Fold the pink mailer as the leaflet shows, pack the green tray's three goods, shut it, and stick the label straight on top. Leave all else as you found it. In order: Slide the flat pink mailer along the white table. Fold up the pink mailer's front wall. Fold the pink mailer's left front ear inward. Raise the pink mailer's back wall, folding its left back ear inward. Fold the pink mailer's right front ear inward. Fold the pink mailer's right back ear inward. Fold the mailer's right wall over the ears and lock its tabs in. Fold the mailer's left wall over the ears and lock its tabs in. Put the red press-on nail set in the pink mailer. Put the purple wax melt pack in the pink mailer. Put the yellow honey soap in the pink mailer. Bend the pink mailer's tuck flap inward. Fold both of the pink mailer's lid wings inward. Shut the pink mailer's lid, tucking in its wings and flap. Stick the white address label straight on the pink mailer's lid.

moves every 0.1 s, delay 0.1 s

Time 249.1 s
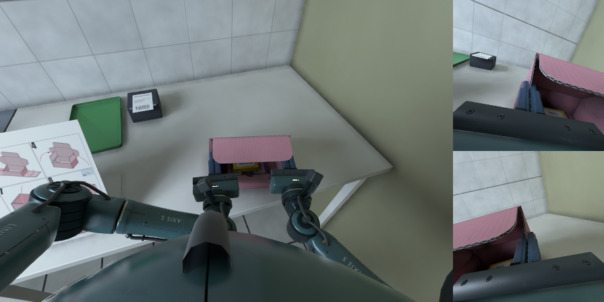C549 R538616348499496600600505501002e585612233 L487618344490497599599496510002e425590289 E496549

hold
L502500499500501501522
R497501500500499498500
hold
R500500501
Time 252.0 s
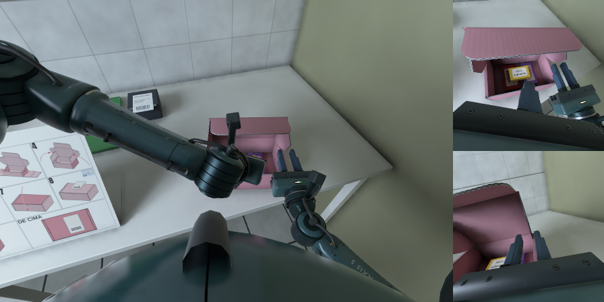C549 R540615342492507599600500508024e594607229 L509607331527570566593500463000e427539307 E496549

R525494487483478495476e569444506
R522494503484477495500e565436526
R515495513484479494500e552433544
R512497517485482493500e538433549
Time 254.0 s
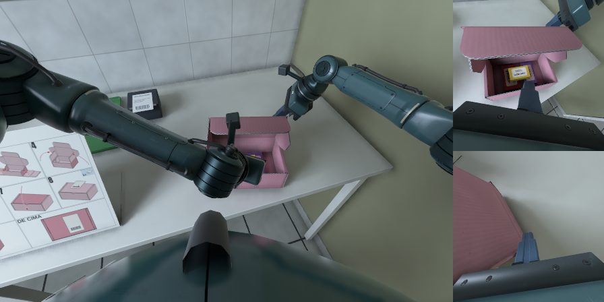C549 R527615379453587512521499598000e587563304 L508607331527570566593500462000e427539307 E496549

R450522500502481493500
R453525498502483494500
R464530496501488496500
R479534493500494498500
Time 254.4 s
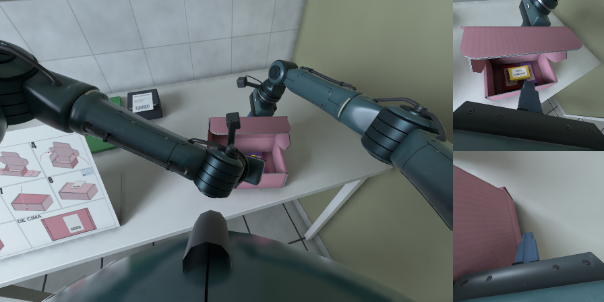C549 R507626378459591502495496600000e565566310 L508607331527570566593500462000e427539307 E496549

R492529494
R498516497
R500505500
hold
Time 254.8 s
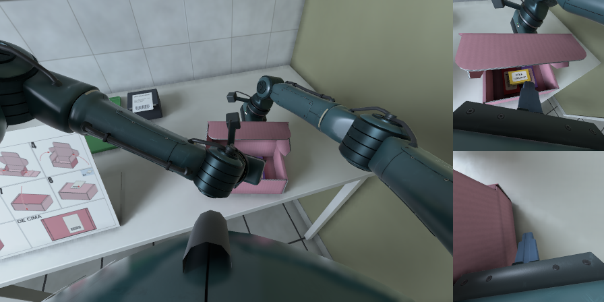C549 R505634376460591501494496600000e561569310 L508607331527570566593500462000e427539307 E496549

hold
R500500500
hold
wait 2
L498478493500502500500
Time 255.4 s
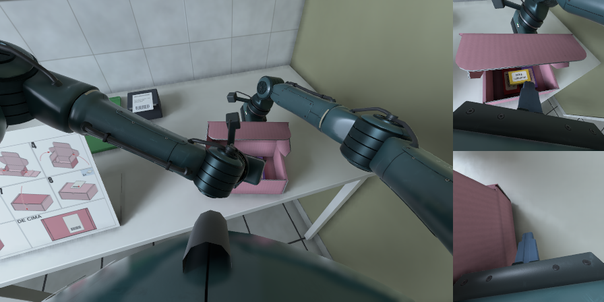C549 R505634376460591501494496600000e561569310 L508607331527570566593500462000e427539307 E496549

L495457487499504501500e487469495
L494454492498504502500e485463493
L494463505497503501500e485470491
L495480527e487484493
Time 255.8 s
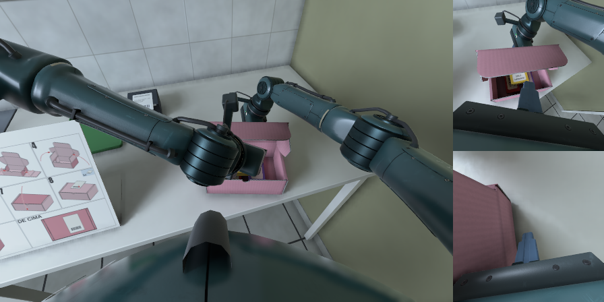C549 R505634376459591502494496600000e561570310 L507591328529571564591500458000e420526304 E496549

L496497543
L498512535
L499521516
L499520500
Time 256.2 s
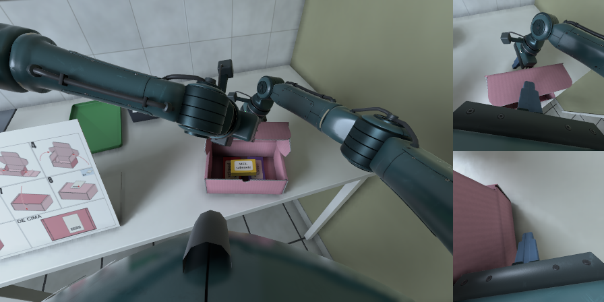C549 R505633376459591501494496600000e561569309 L505591342530572562591500457000e418528304 E496549

L500515491
L500514488501500500500
L500514487501500500500
L500514489502500499500e502508502
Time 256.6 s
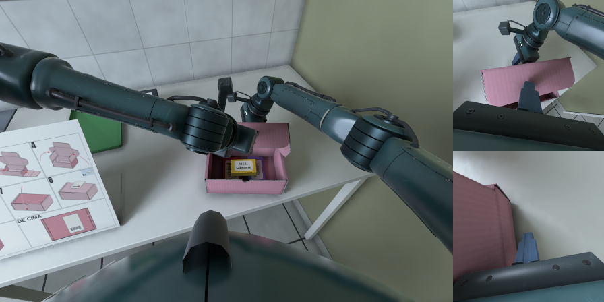C549 R505633376459591502494496600000e561569310 L505598338530571563590500457000e419533305 E496549

L500514490502500499500e502510501
R499501497501502500500e511501499 L500514491502500499500e501513501
R500502493501504500500 L500515491502500499500e501515501
R499501492501504501500 L500513493502500499500e501511501
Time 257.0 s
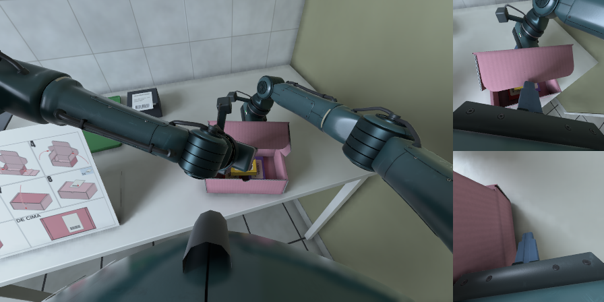C549 R505633375460591503496495600000e565569309 L505603334531569566590500457000e419538305 E496549

R499504491501503500500 L500515493501500499500
R499503494501502500500 L500509497
L500504499
L500501500500500500500
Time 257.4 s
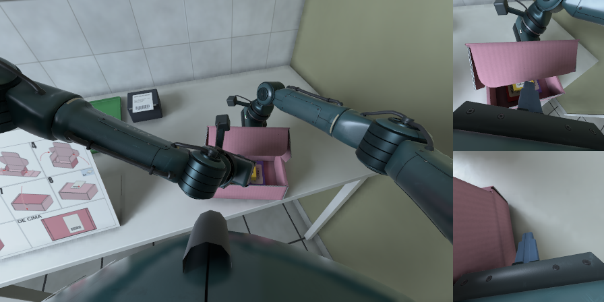C549 R504634373460591505500494600000e568570308 L505608332532567567590500457000e420542305 E496549

hold
R500502500
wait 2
R511480505 L498497492
R524461509501502501500 L495494484501500500540
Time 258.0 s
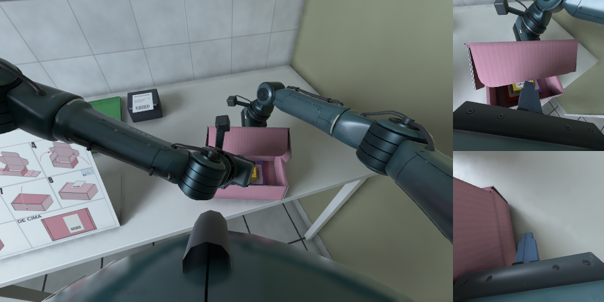C549 R505633372460591504500495600000e570569308 L505608331532567567590500457000e420542305 E496549

R535459506502508504500 L490493485504497499540
R541471497502514506500 L482496491508493498540e495508498
R544481491502519508500 L472499502514488497536e493515497
R545487488502521510500 L464500512519485496500e491519496
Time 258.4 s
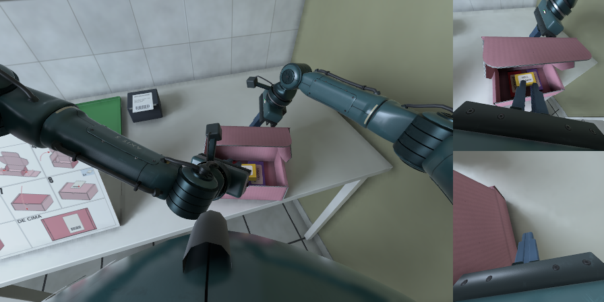C549 R521618373455588514516493599000e591565301 L498606326528560575593502464021e417545304 E496549

R546490486502522511500e553496462 L461501515521483496500e493524496
R547491485502522510500 L463502514520484496500e496524495
R546490483503523510500 L478501508513490497500
R542490481504524511540 L492500503
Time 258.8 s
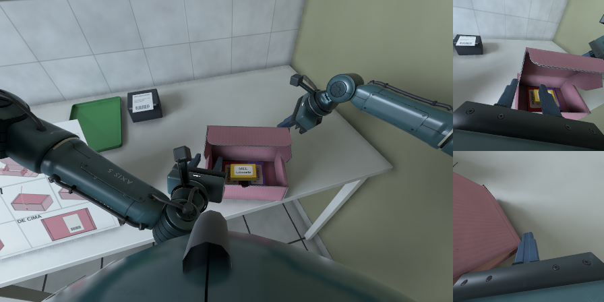C549 R542613367450580533549495587000e613563283 L482607331511534593599504487043e414554302 E496549

R530491476507523510540
R515492471509522508540
R502493470510519506535e517497463
R494493471510516505500e509507470
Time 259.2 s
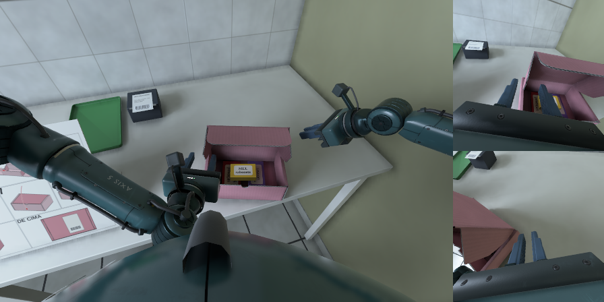C549 R553610356455568558577495564023e625559264 L482606332510532594599503488043e414554302 E496549

R492494473510515504500e505512474
R492494474511516504500e502515478
R492494472511516505500e499518480
R490493470512517505500e495526482
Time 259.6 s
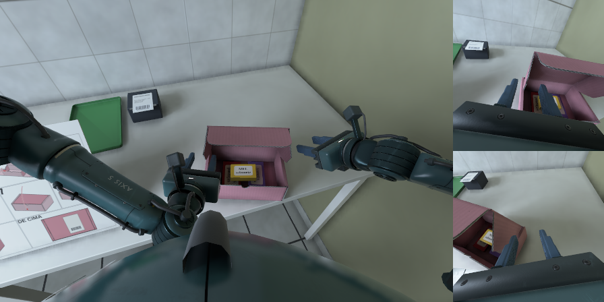C549 R550608343467555577590493543044e626565254 L482607332510532594599503488043e414554302 E496549

R488493468514520505500e487540482
R481493474514521506500e472559485 L500500500
R471496486513520505500e452575492
R472499496509514503500
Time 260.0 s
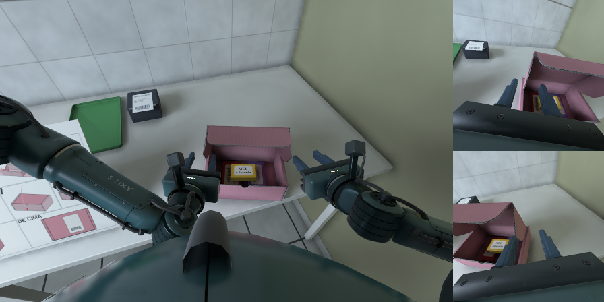C549 R543605331489537592599495514044e614589248 L482607332510532594599503488043e414554303 E496549

R485500500504506501500
R496500500
hold
hold
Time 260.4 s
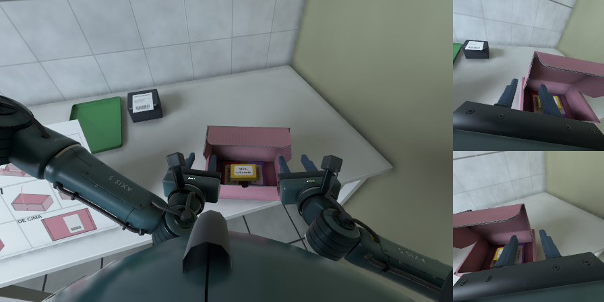C549 R537605330497532595600496505044e607596248 L482607332510532594599503488043e414554302 E496549

hold
Le496507497
Le488519491
L500500500e483529485
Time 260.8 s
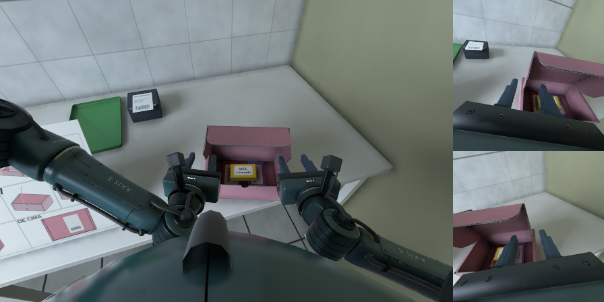C549 R537605330496532595600496505044e608596248 L482607332510532594599504488043e411558301 E496549

R500500500 Le483532482
L500500501e485531481
L499499501501500500500e488530480
Le490529479
